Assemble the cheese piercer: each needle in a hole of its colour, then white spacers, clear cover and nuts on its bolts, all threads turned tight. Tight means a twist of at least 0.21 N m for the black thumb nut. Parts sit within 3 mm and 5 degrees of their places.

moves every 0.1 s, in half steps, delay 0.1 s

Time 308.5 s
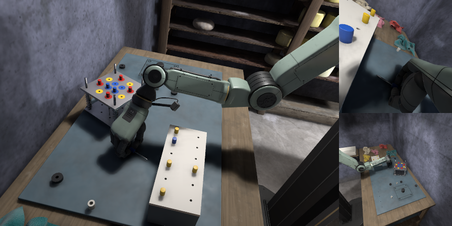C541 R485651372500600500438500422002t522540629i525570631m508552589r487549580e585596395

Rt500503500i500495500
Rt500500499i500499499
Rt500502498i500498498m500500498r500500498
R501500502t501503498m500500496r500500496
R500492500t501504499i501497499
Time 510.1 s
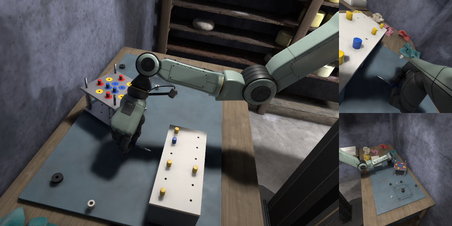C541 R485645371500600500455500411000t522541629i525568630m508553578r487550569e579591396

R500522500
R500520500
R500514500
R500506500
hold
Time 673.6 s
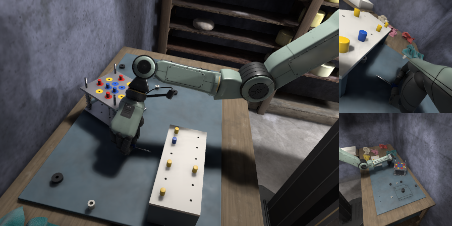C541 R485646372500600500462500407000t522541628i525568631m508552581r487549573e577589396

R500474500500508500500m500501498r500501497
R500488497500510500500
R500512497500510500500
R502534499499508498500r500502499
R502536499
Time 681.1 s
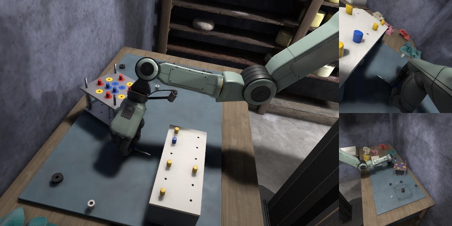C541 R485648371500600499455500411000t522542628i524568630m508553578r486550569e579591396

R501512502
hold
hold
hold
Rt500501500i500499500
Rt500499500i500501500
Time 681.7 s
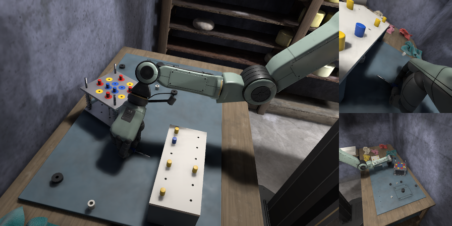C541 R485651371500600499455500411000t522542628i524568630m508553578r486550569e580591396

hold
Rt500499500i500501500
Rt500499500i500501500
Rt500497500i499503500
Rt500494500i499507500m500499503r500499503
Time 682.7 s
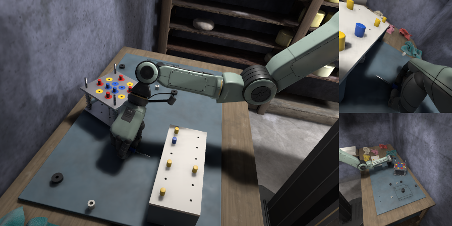C541 R485651371500600500455500411010t522536628i523577631m508552587r487548578e580591396

hold
Rr500500501
hold
R500496500
R500484500
R500472500
R500460500
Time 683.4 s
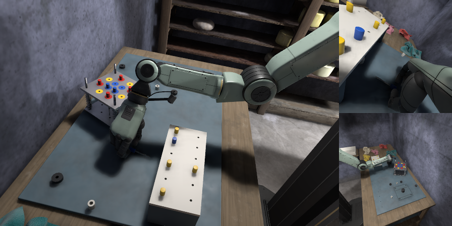C541 R485648371500600500455500411010t522536628i523577631m508552589r487548579e580591396

R500452500
R500456500
R500466500
R500480500
hold
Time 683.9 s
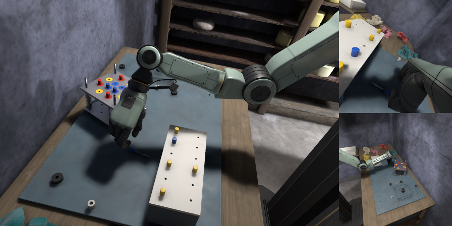C541 R485637371500600500455499411010t522536628i523577631m508552589r487548579e579591396

hold
hold
R500516500500498500500t500499500i500501500
R500532500500496500500
R500540500500496500500
R498540501500496500500
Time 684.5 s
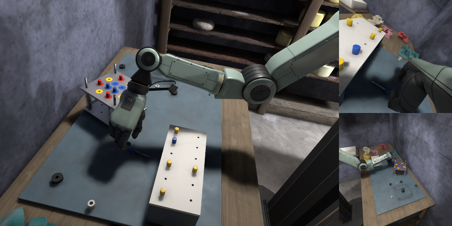C541 R485641371500600500457500410011t522535628i523578631m508552589r487548579e579591396

R501538502
R501532502
R500524500
R500516500
R500508500
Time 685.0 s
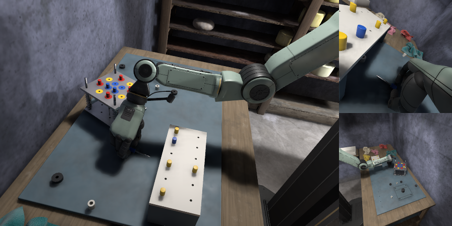C541 R485650372500600499458500409011t522535628i523578631m508552589r487548579e578590396

R500502500
hold
hold
Rt500503500i500496500
Rt500505500i500495500
Ri500495500
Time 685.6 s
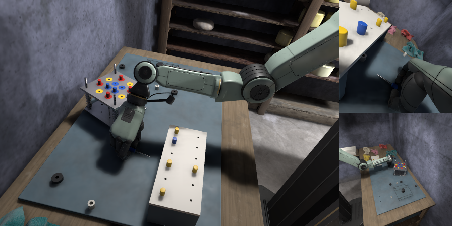C541 R485651372500600500458500409008t522536628i523576631m508552589r487548579e578590396

Ri501495500
Ri501495500
Rt500501500i501495500
Rt500503500i500495500
Rt500499500i500499499
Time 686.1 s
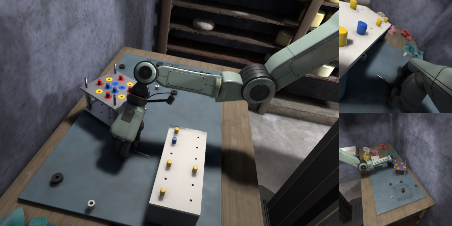C541 R485651372500600500458500409001t522540629i525568631m508552589r487548579e578590396

Rt500502499i500498498m500500499r500500499
Rt501503498i501497498m500499496r500500496
R500496500
R500484500t501504499i501496499m500500496r500500496
R500476500m500500496r500500497
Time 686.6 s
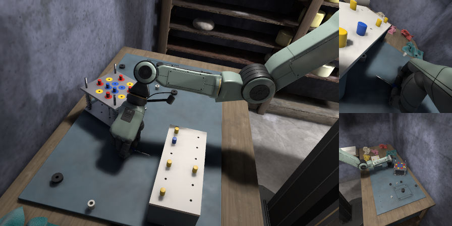C541 R485650372500600500458500409000t522540628i525567630m508551586r487548576e578590396

R500476500m500500496r500500497
R500472500t500504498m500500496r500501497
R500462500500502500500
R502474499500504500500m500501498r500501498
R502506499500504500500
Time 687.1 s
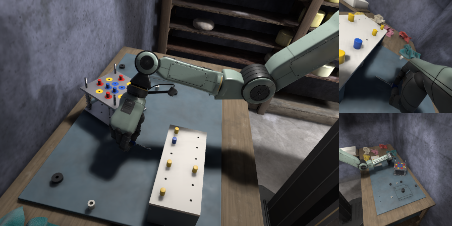C541 R485642372500600500457500410000t522541628i525567631m508552580r487549571e579590396

R500528497500504500500m500501498r500501498
R499532498
R500530500
R500526500
R500518500
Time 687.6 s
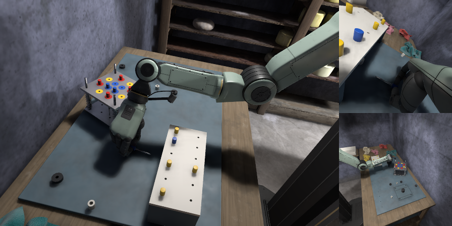C541 R485649371500600500455500411000t522541628i525567631m508553578r487550569e580591396

R500506500
hold
hold
hold
Rt501502499i500498499
Rt501500500i500499500
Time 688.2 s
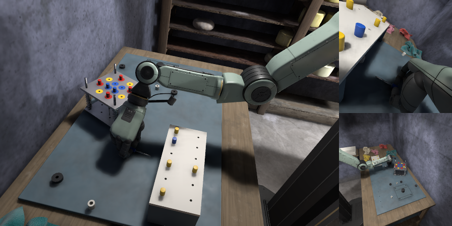C541 R485651371500600500455500411000t522541628i525567631m508553578r487550569e580591396

Rt500499500i500501500
hold
Rt500499500i500501500
Rt500499500i500502500
Rt500495500i500505500m500500501r500500501
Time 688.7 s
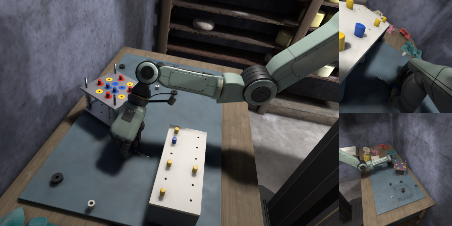C541 R485651371500600500455500411002t522539629i525568631m508553578r487550569e580591396

Rt500494500i499508499m500499506r500499505
Rt500497500m500500507r500499507
Rm499500507r500499507
Rt500501500m499500506r500499505
Rr500499503
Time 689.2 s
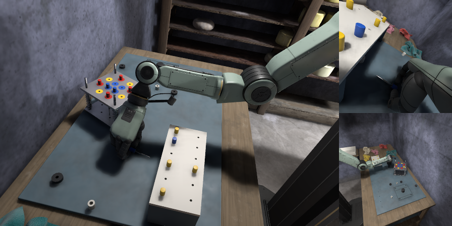C541 R485651371500600500455500411011t522535629i524577630m508552586r487549577e580591396

hold
Rr500500501
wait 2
R500492500
R500478500
R500464500
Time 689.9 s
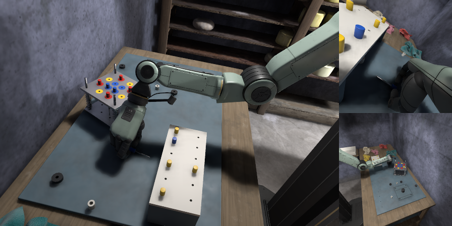C541 R485649371500600500455500411010t522535628i524577630m508552589r487548579e580591396

R500454500
R500454500
R500460500
R500472500
hold
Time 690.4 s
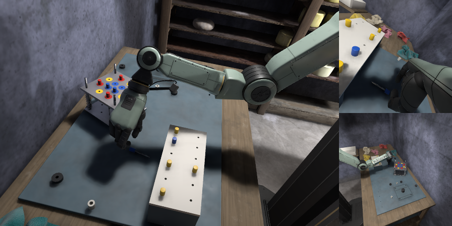C541 R485638371499600500455499411010t522535628i524577630m508552589r487548579e579591396

hold
hold
hold
R501514502500498500500t500499500i499501500
R501530502500496500500
R500540500500496500500
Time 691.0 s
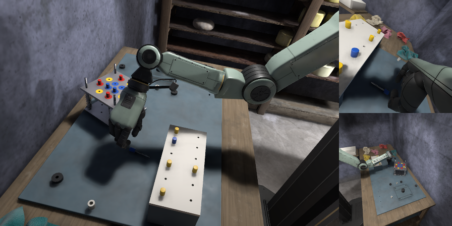C541 R485638371500600500456500410010t522535628i524577630m508552589r487548579e579591396

R497542500500496500500m500500501
R500538500
R500532500
R500524500
R500516500
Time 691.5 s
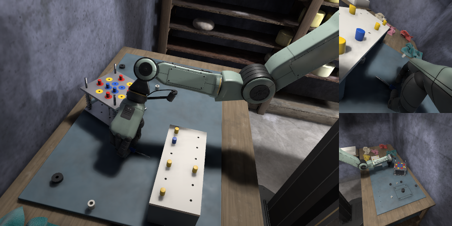C541 R485649371500600500458500409011t522535628i523578630m508552590r487548579e578590396

hold
R500502500
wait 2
Rt500503500i500497500
Rt500505500i500495500
hold
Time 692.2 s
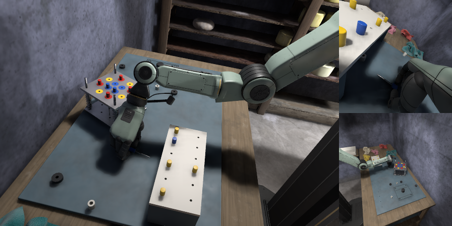C541 R485651371500600500458500409010t522535628i523577631m508552590r487548579e578590396

Ri500495500
Ri500495500
Rt500501500i500495500
Rt500502500i500495500
Rt501503500i501495500
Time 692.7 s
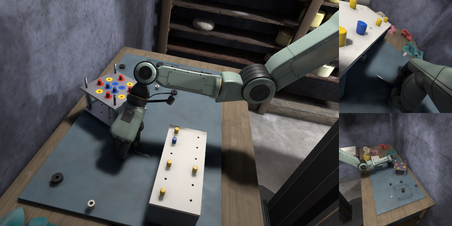C541 R485651371500600500458500409002t522540629i524570631m508552590r487548579e578590396

Rt501500500i500499499
Rt501502499i501498498m500500498r500500499
Rt500503498i500497497m500500496r500500496
Rt500504498i501496498
R500494500m500500496r500500496
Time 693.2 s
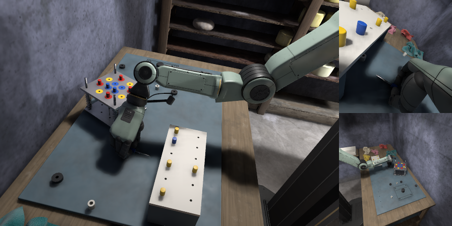C541 R485651371500600500458500409000t523541628i525568630m508552588r487548578e578590396

R500484500m500500496r500500497
R500478500m500500496r500500497
R503476500m500500496r500501497
R502470499
R500462500m500501497r500501498
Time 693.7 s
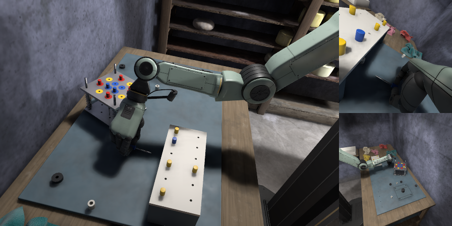C541 R485647372500600500458500409000t522541628i525567630m508552581r487549572e579591396

R500474500500502500500
R500506500500506500500r500501498
R502530499
R500532500500502500500
R500528500
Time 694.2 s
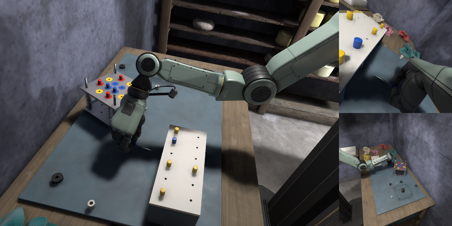C541 R485645371500600500456500410000t522541628i525567630m508553578r487550569e580591396

R500524500
R500518500
R500508500500500500500
hold
hold
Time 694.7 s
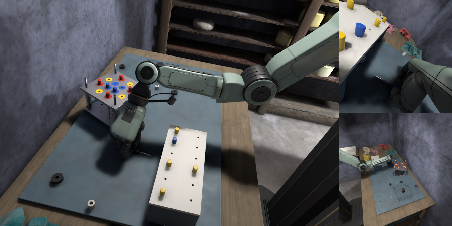C541 R485651371500600500455500411000t522541628i525567630m508553578r487551569e580591396

Rt500502499i500498499
Rt500501500i500499500
Rt500499500i500501500
hold
Rt500499500
Rt500499500i500501500
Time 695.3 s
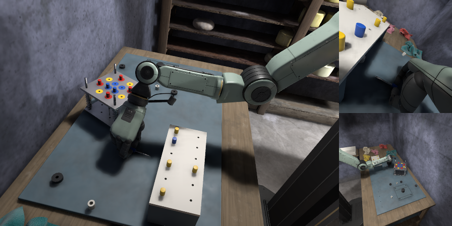C541 R485651371500600500455500411002t522540628i525569631m508553578r487551569e580591396

Rt500497500i500503500
Rt500494500i499508500m500499503r500499503
Rt500496500m500499507r500499506
Rt500499500m500500507r500499507
Rm500500507r500499506
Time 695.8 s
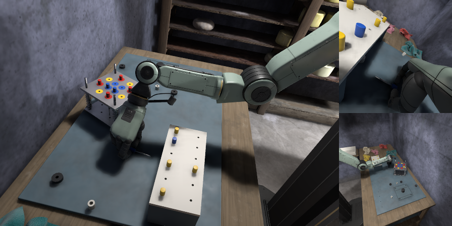C541 R485651371500600500455500411010t522535628i524576631m508552582r487549572e580591396

Rr500499504
Ri499500500m500500503r500500503
Rr500500502
hold
hold
R500496500
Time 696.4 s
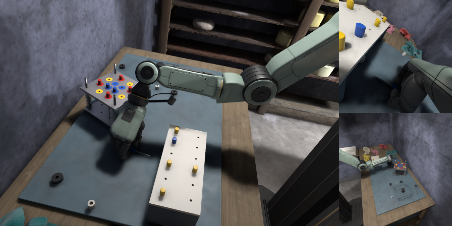C541 R485651371500600500455500411009t522536628i523577631m508552589r487548580e580591396

R500484500
R500472500
R500460500
R500452500
R500454500
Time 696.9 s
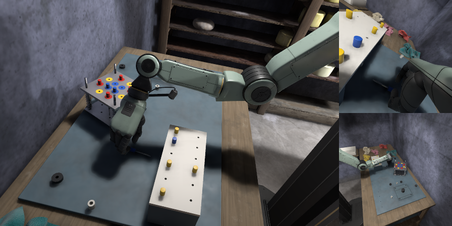C541 R485643371500600500455500411009t522536628i523577631m508552589r487548580e580591396

R500464500
R500482500
R500496500
hold
hold
R501514502500496500500t500499500i500501500
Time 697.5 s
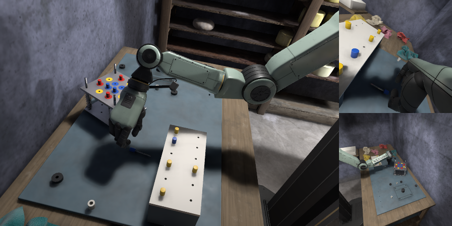C541 R485637371500600500455500411009t522536628i523577631m508552589r487548580e579591396

R501530502500492500500
R501540502500490500500
R501542502500488500500
R500538500
R500532500
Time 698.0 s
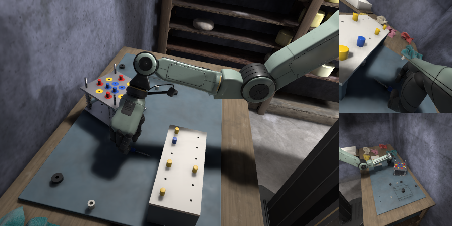C541 R485645372500600500462500407011t522535628i523578631m508552589r487548580e577589396

R502524499
R502516499
R500508500
hold
hold
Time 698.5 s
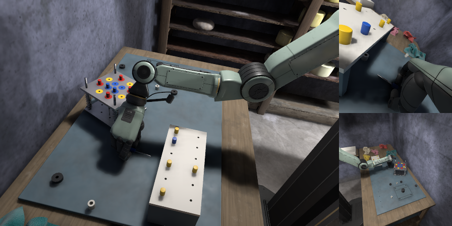C541 R485651372500600500463500407011t522535628i523578631m508552589r487548580e577589396

hold
Rt500503501i500496500
Rt500504500i500495500
Rt500504500i500495500
Ri500495500
Ri501495500
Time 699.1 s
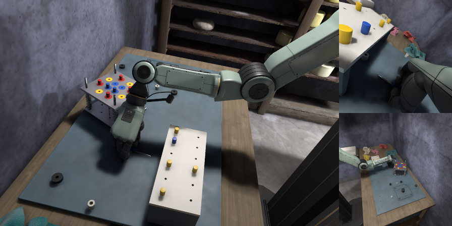C541 R485651372500600500463500407004t522539629i524573631m508552589r487548580e577589396

Rt500501500i501495500
Rt500503500i501494500
Rt500504500i500499499
Rt500501499i500498498r500500499
Rt501503498i501497498m500500496r500500496
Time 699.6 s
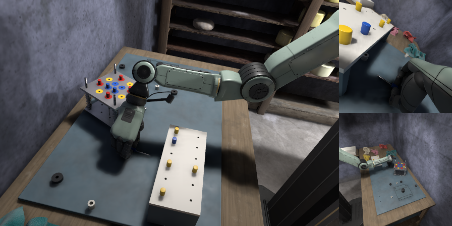C541 R485651372500600500463500407000t522541629i525568631m508552589r487548580e577589396

R500496500t501502498
R500486500t501504498i501496498m500500496r500500496
R500480500i500496499m500500496r500500497
R500478500m500500496r500500497
R500474500m500500496r500500497
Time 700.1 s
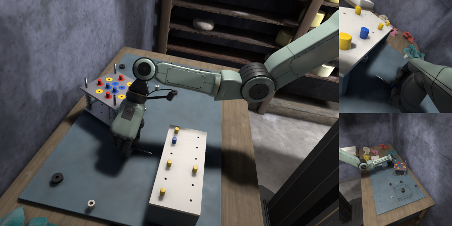C541 R485648372500600500463500407000t522541628i525567631m508552583r487549574e578590396

R500468500500502500500
R499470498500504500500m500501497r500501498
R499480498500508500500
R499498498500510500500
R500524500499510498500r500501498
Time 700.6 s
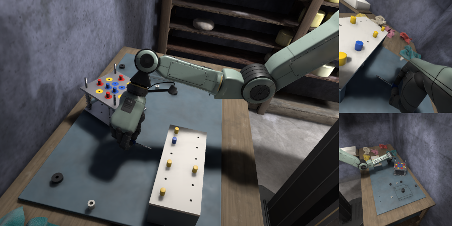C541 R485641371500600500458500409000t522541628i525567631m508553578r487549571e578590396

R500536500
R500532500500502500500
R500522500
R500520500
R500514500
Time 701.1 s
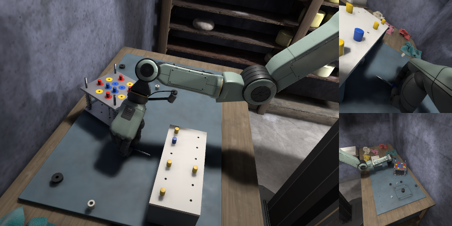C541 R485649371500600500455500411000t522541628i525567631m508553578r487550569e580591396

R500506500
R500502500
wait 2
Rt500502499i500498499
Rt499500500i500499500
Rt500499500i500501500
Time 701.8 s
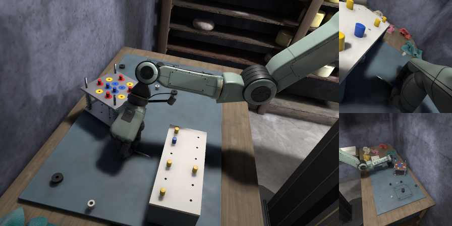C541 R485651371500600500455500411000t522541628i525567631m508553578r487550569e580591396

hold
Rt501499500i500501500
Rt500499500i500502500
Rt500495500i499505500m500500501r500500501
Rt500494500i499509499m500499505r500499505
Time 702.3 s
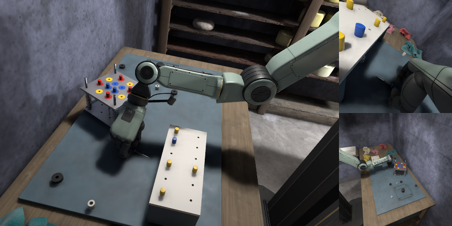C541 R485651371500600500455500411003t522539628i524569631m508553578r487550569e580591396

Rt500496500i499507499m500500507r500499507
Rt500499500m500500507r500499507
Rt500502500m500500506r500499505
Rm500500503r500499503
Rt500501500m500500502r500500502
